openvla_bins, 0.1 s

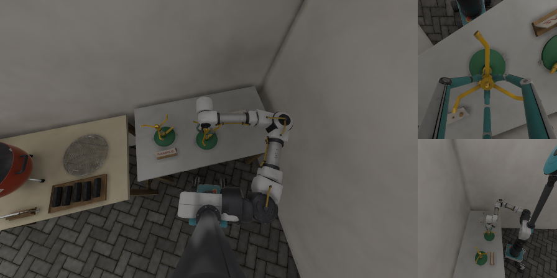R -18 -55 945, 1 35 94, -70 -67 25, 29, tips 0 -21 199, 17 10 199, -19 10 199. Base. Camera 1029, 0 -36 -93

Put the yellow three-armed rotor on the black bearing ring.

128 124 119 131 123 129 48 128 127 128 129 129 128 127 128 128 128 128 128
